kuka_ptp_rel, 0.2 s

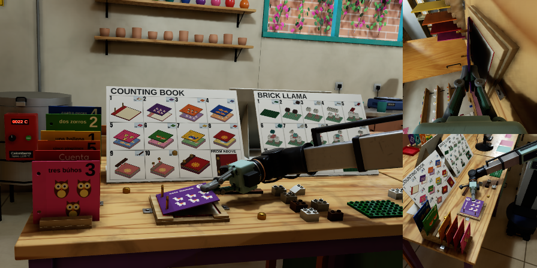R joints 55 73 116 111 83 -73 170, 634 -458 904, 91 35 -20, -22 0 -98, 2. Torso joints 666. Camera 870 413 1202, -23 -96 -17, -97 23 5

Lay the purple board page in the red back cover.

GRIP(0.0)
